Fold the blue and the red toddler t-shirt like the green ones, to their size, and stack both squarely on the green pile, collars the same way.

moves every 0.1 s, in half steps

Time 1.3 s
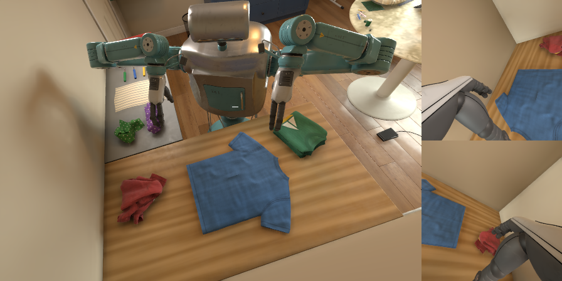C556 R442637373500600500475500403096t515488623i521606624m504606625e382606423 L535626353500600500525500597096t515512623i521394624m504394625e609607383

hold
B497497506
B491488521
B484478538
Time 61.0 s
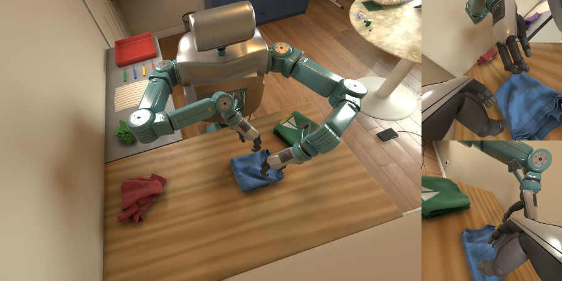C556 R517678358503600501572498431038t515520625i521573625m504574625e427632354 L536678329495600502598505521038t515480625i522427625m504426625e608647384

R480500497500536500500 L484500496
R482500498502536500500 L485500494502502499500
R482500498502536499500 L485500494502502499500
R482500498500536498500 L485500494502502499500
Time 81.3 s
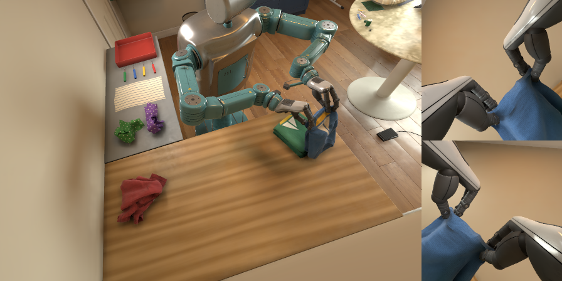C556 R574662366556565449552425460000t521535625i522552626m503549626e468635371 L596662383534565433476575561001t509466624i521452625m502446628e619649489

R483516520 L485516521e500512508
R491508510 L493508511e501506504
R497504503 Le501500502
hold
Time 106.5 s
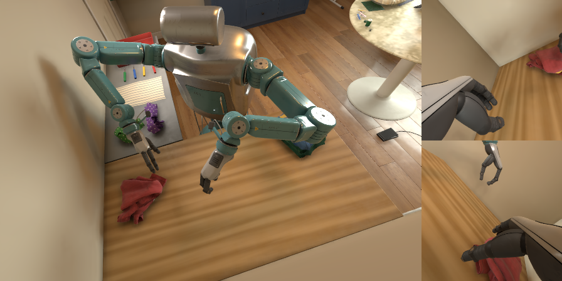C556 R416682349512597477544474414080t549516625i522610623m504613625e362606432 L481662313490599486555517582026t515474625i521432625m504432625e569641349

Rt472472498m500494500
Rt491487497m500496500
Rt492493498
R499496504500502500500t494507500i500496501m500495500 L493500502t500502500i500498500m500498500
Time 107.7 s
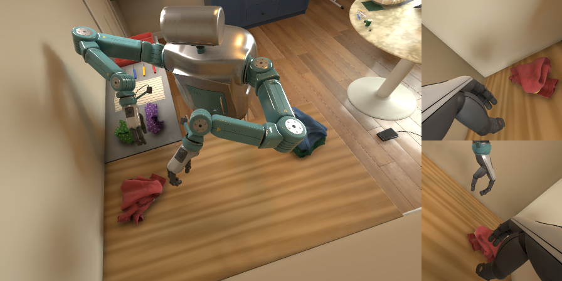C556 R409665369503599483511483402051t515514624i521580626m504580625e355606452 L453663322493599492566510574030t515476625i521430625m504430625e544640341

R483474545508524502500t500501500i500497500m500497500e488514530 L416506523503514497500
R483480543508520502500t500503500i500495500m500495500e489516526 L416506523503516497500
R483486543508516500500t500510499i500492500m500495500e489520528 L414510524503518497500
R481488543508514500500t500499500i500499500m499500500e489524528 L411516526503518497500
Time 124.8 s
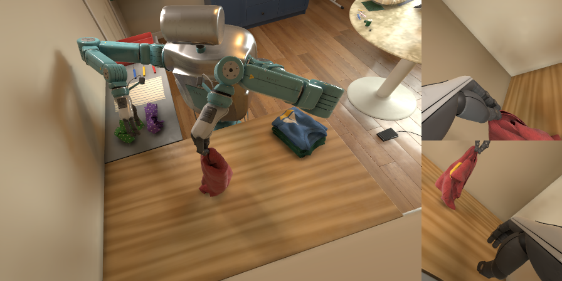C556 R405658374504599484515484402041t515519624i521575625m504575625e350620458 L480625324489597480547522585000t515460626i521448626m506452624e564613352

R517506447484468496500 L507472504495500503500
R515508446485470494500 L508474502
R515510446485470494500 L506474501496498501500
R517510447485470492500 L505474503
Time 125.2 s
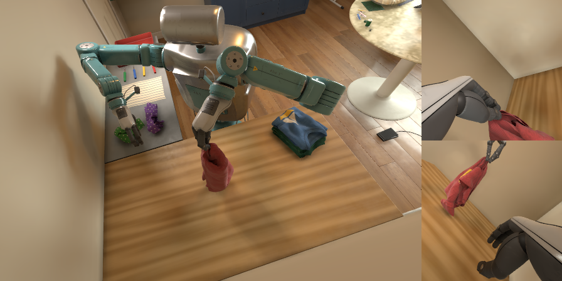C556 R409660360512596475539472412041t515519624i521575625m504575625e350622452 L481619324488596477546526585000t515460626i521448626m506452624e565611353

R520510445488470489500 L505476503495500503500
R522510446488470489500 L506478501e510492509
R524510444486468488500 L506480501498500501500
R524512444486468488500 L506478501498500501500
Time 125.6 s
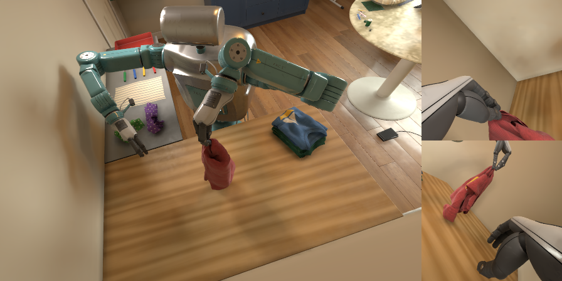C556 R414662348526592471555461426041t515519624i521575625m504575625e351628441 L483614325486596475546529584000t515460626i522448626m506452624e566609354

R526512445486470490500 L505478503495500503500
R530514446486470490500 L508482502
R530514446488468489500 L506484501498500501500
R530516446488468489500e541556432 L506484501496500501500
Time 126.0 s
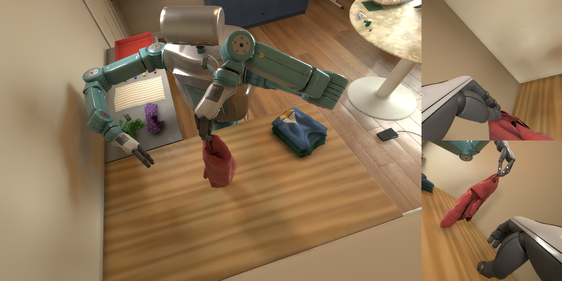C556 R420665336540587471566451443041t515519624i521575625m504575625e356641428 L484610325485595472545532583000t515460626i522448626m506452624e566608355

R530514446488470491500 L505486503496500501500
R525512457487478493500 L505488503498500501500
R518510469491484494500 L502492500
R508506483 L500496500
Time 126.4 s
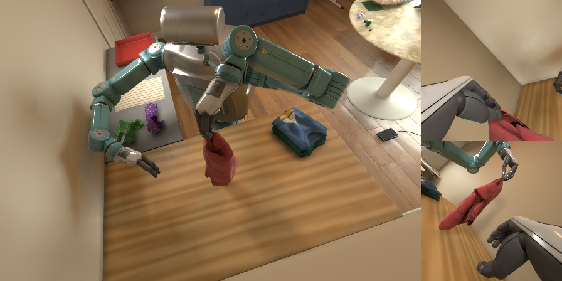C556 R426667327550582472571443460041t515519624i521575625m504575625e365649416 L485607325484594470545534583000t515460626i522448626m506452624e567607356

R503500495
hold
Lt505458476
hold
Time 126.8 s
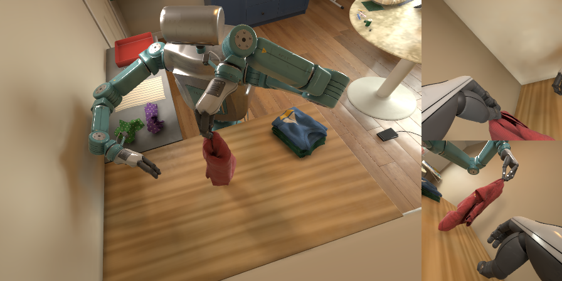C556 R426667327550582472572442460041t515519624i521575625m504575625e366650415 L485607325484594470545534583000t516459625i521449626m506452624e567607356

hold
hold
hold
hold
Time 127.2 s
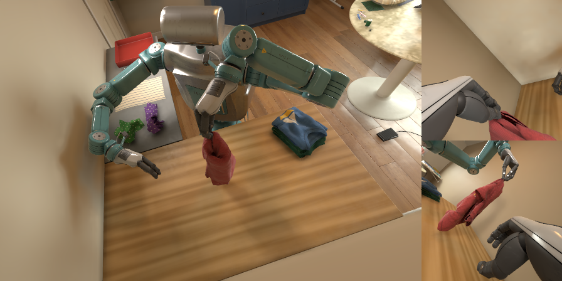C556 R426667327550582472572443460041t515519624i521575625m504575625e366650415 L485607325484594470545534583000t516459625i521449626m506452624e567607356

hold
hold
hold
hold
hold
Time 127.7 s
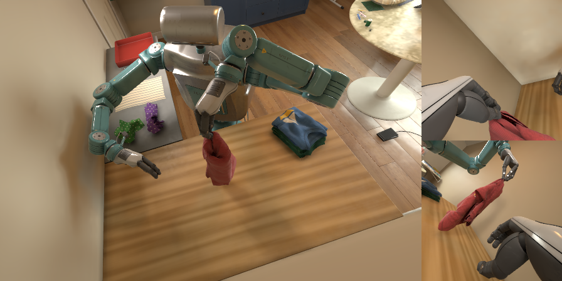C556 R426667327550582472572443460041t515519624i521575625m504575625e366650415 L485607325484594470545534583000t516459625i521449626m506452624e567607356

hold
hold
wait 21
R502498499505502495500 L500496500498500501500
R507494498513504491500 L500494500
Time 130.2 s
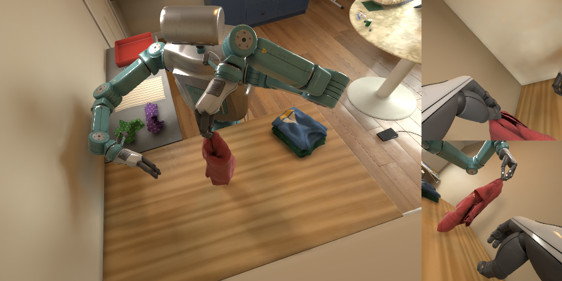C556 R426667326552581474570442458041t515519624i521575625m504575625e366650415 L484607325483594470545535582000t516459625i521449626m506452624e567607356

R511492497518508484500 L502490500
R516492496523510481500 L500488500
R519492497526510480500 L500488500
R521492497526510480500 L500490500
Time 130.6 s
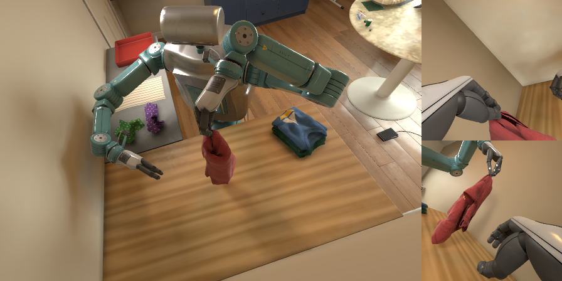C556 R430665326562577483558441444041t515519624i521575625m504575625e367650414 L485604325483594469545535582000t516459625i521449626m506452624e566607356

R522494495524512477500 L500490500
R522494495524512477500 L500488502498500501500
R524496494524512477500e507518496 L500490502
R526496494526510480500e512524493 L500490500
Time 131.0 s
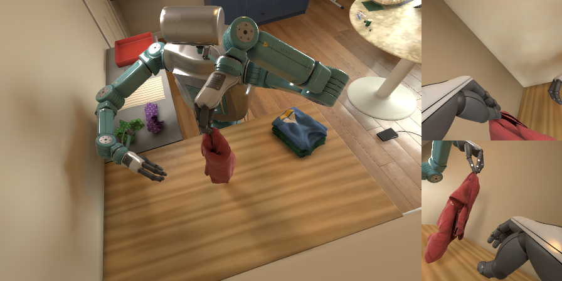C556 R436664325573568491543444429041t515519624i521575625m504575625e368652413 L485602325483593468545536582000t516459625i521449626m506452624e566606356

R526498494526510480500e510518494 L500490500
R526498494524512479500e507508496 L500490500
R528500495524512477500e505506497 L500492500
R531500493526510478500e510510494 L500492500498500501500
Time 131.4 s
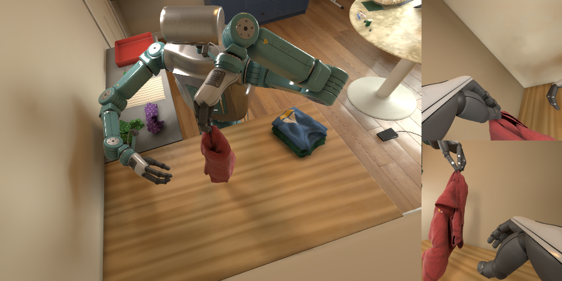C556 R442663324582557496528453417041t515519624i521575625m504575625e370655412 L485600325483593468545536582000t516459625i521449626m506452624e565605356

R531502491526510480500e512516495 L500494500
R532502494524512479500 L500492500
R532502494524512477500 L500492500
R534502494526512478500 L500494500
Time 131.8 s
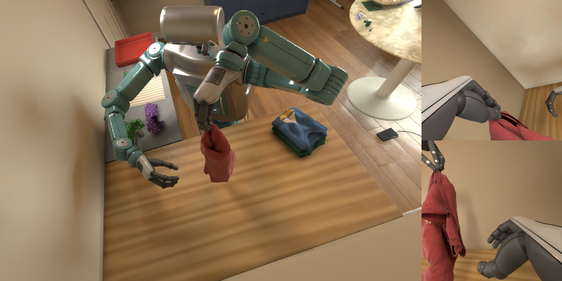C556 R449663322590543498514466407041t515519624i521575625m504575625e372657411 L485599325482593467545537581000t516459625i521449626m506452624e565604356

R534504494526510480500 L500496500
R534504494526510480500 L500494502
R537506493526512480500 L500494502
R541508492524512479500 L500496500498500500500
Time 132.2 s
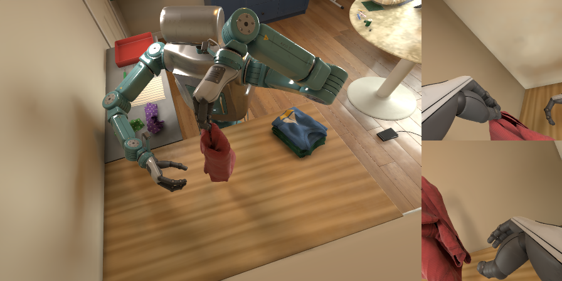C556 R457663321596529497503482402041t515519624i521575625m504575625e374657408 L484598325482593467545537581000t516459625i521449626m506452624e565604357

R546510491524512479500 L500496500
R546510491524510479500 L500496500
R537508493521508482500e520504486
R524506494513506489500e515504491
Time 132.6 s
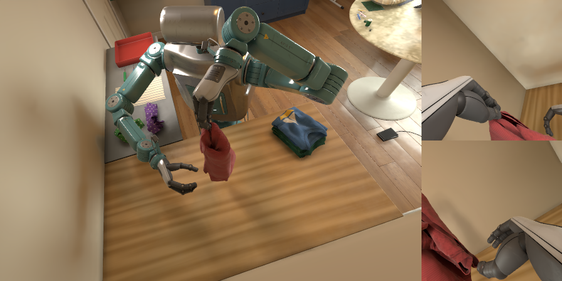C556 R466665319599515494495498400041t515519624i521575625m504575625e378657405 L485597325482593467545538581000t516459625i521449626m506452624e564604357

R513504497507504496500e505500495 L500498500
R504502499502502499500e500498498
hold
hold
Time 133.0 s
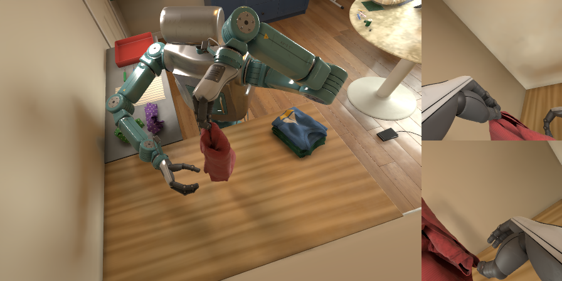C556 R467665318599514493493500400041t515519624i521575625m504575625e379657404 L485597325482593467545538581000t516459625i521449626m506452624e564604357

hold
hold
R508502500
R519506498
R530510497
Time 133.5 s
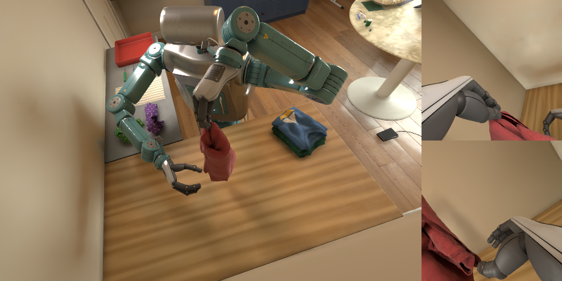C556 R469666318599514493493500400041t515519624i521575625m504575625e380658404 L485597325482593467545538581000t516459625i521449626m506452624e564604357

R534512496
R538510497
R538510497
R540508497
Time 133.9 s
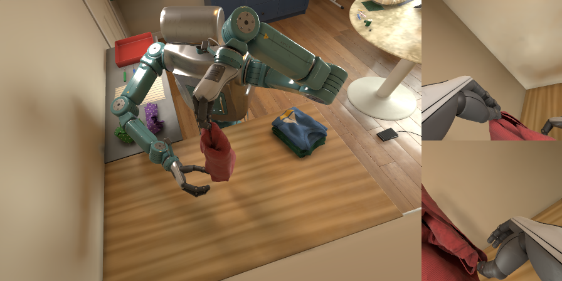C556 R477668317599514493493500400041t515519624i521575625m504575625e385658401 L485597325482593467545538581000t516459625i521449626m506452624e564604357

R538506497
R530504497
R521502499
R510502500 L500500500
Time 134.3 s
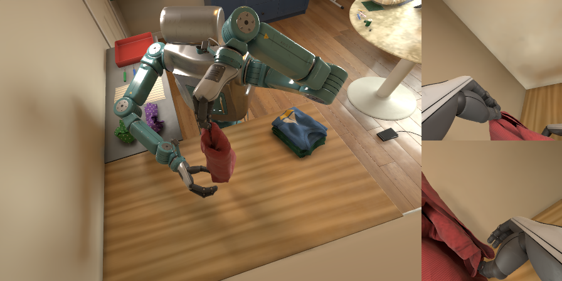C556 R483669317599514493493500400041t515519624i521575625m504575625e390658398 L485597325482593467545538581000t516459625i521449626m506452624e564604357

hold
hold
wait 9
Rt500504500i500495500m500495500
hold
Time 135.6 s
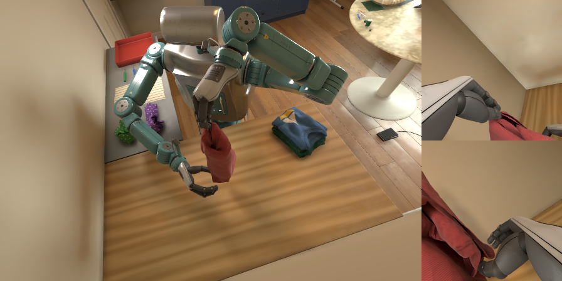C556 R483669317599514493493500400040t515519624i521574625m504574625e390657398 L485597325482593467545538581000t516459625i521449626m506452624e564604357

Rt500504500i500495500m500495500
Rt500503500i500495500m500495500
Rt500503500i500495500m500495500
Rt500503500i500495500m500495500
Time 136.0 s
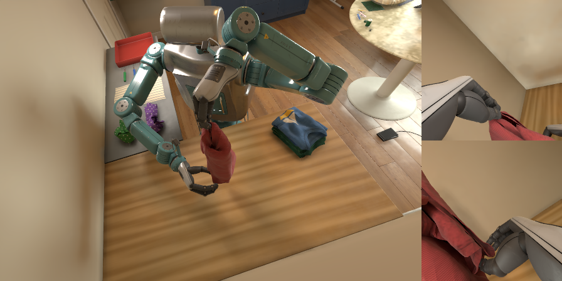C556 R483669317599514493493500400027t516524624i521566625m504566625e390657398 L485597325482593467545538581000t516459625i521449626m506452624e564604357

Rt500504500i500495500m500495500
Ri500495500m500495500
Rt499504500i500495500m500495500
Rt499504500i500495500m500495500
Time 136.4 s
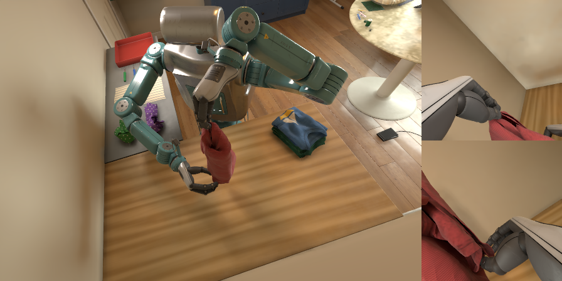C556 R483669317599514493493500400017t515528624i521560626m504560625e390657398 L485597325482593467545538581000t516459625i521449626m506452624e564604357

Rt500504500i500495500m500495500
Rt500504500i500494500m500495500
Rt500504500i500494500m500495500
Rt500504500i500494500m500495500
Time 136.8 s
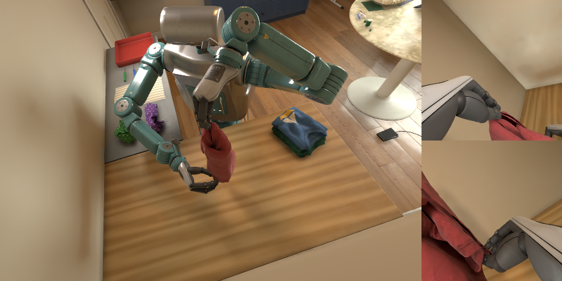C556 R483669317599514493493500400006t515533624i521554626m504554625e390657398 L485597325482593467545538581000t516459625i521449626m506452624e564604357

Rt500504500i500494499m500495500
Rt500504500i500494498m500495500
Rt500505500m500495500
Rt500506500
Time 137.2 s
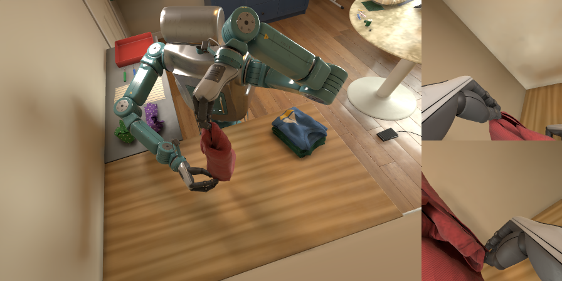C556 R483669317599514493493500400000t515535625i521550625m504549626e390657398 L485597325482593467545538581000t516459625i521449626m506452624e564604357

Rt500507499
Rt501516494i499490496m501494496
Rt503530487i497480491m502489494
Rt505540477i496473485m502486491
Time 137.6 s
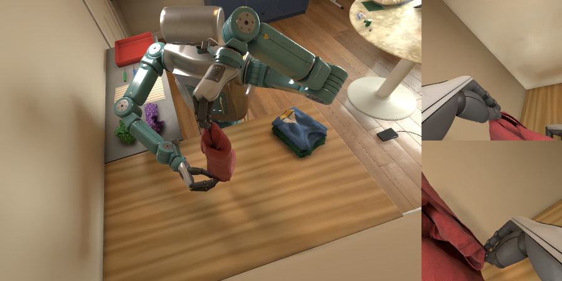C556 R483669317599514493493500400000t515537625i522550626m503546625e390657398 L485597325482593467545538581000t516459625i521449626m506452624e564604357

R500498500t505540478
Ri496473485
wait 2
R500498500
hold
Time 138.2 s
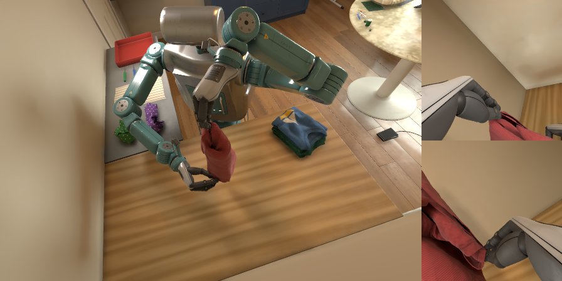C556 R483668317599514493493500400000t515538625i521550626m504545624e390657398 L485597325482593467545538581000t516459625i521449626m506452624e564604357

hold
R500498502
hold
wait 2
R502498500
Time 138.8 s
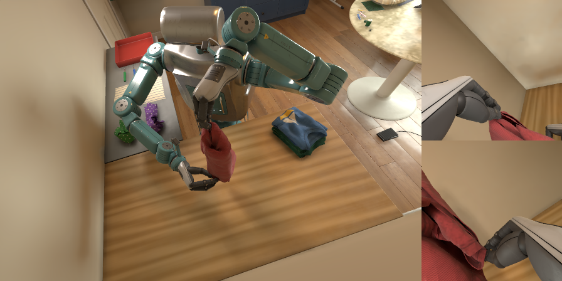C556 R483668317599514493493500400000t515538625i521550626m504545624e390656398 L485597325482593467545538581000t516459625i521449626m506452624e564604357

hold
hold
hold
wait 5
R477496501501502504500 L504500499
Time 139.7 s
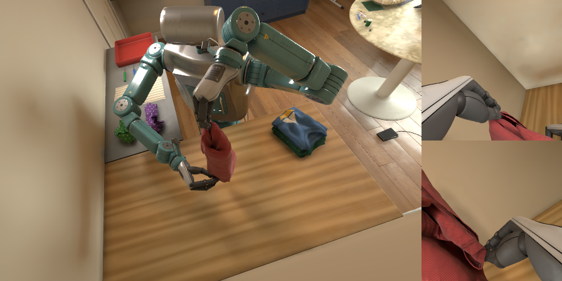C556 R483668317599514493493500400000t515538625i521550626m504545624e390656398 L485597325482593467545538581000t516459625i521449626m506452624e564604357

R455490499500504508500 L509500496500498500500
R433480498501506511500 L516500496500496500500
R421474501503506513500 L520502493500494500500
R421466503502508517500 L525502492500494500500
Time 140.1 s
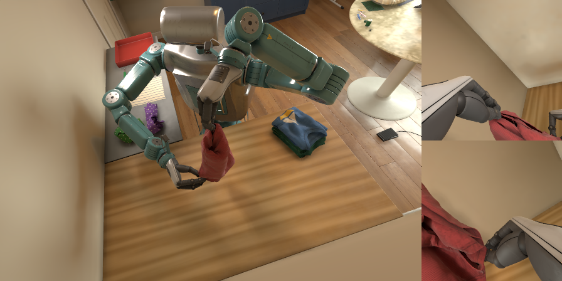C556 R473665317597520490490500401000t515538625i521550626m504545624e381645401 L487597324483593466543538582000t516459625i521449626m506452624e566605357

R430462508502508517500 L525502490500496500500
R441456512502508519500 L528500488500496500500
R450452519503508521500 L532502485500494500500e522504512
R457440524504508524500 L537502484500494500500
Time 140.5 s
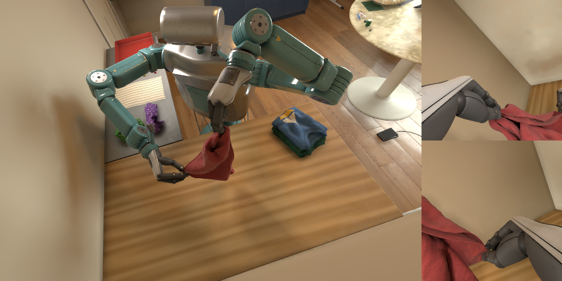C556 R457656320592535484483500401000t515538625i521550626m504545624e375623407 L493598321484593466540538584000t516459625i521449626m506452624e570606358

R460430529504508524500 L539500485500494500500
R464422528504510524500 L539502483500494500500
R469416527506510524500 L540502481500494500500
R480414524506510524500e539400559 L540502481500494500500
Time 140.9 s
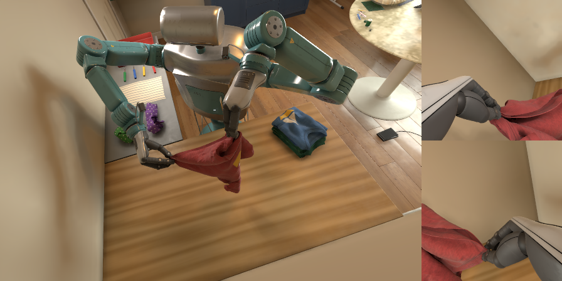C556 R449641325584550480476500403000t515538625i521550626m504545624e380596418 L502598318485593465536538585000t516459625i521449626m506452624e575609360

R489416520504508524500e533428549 L537502482500494500500
R495420513505508522500e523450539 L533502483
R503418513506506518500e516468527 L531502485500498500500
R509416513506504518500e512480517 L531504485500496500500
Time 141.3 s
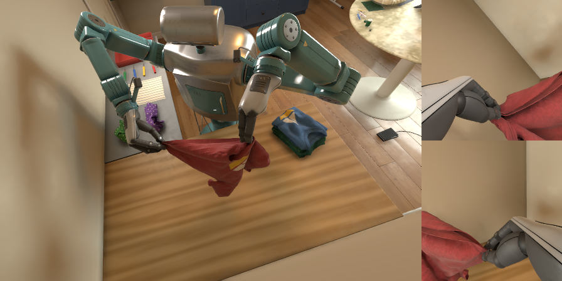C556 R447623329574563477471500404000t515538625i521550626m504545624e385584427 L509599314486593465534538586000t516459625i521449626m506452624e578611362

R512416511506504518500e515486508 L529504484
R516416510506504518500e518488500 L526504486
R522418512504504517500e525490492 L524502487500498500500
R522432512504504516500e523494489 L519502490
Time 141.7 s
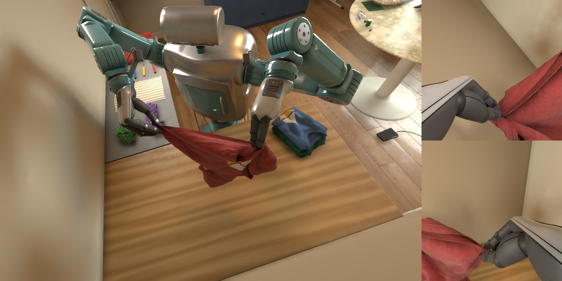C556 R450606331564573478468500405000t515538625i521550626m504545624e389581427 L515599311487593465532538587000t516459625i521449626m506452624e581613363

R517454508504502509500e519498488 L512502493500498500500
R508476502501502504500e510500492
Re503500497 L500500498
L500500500
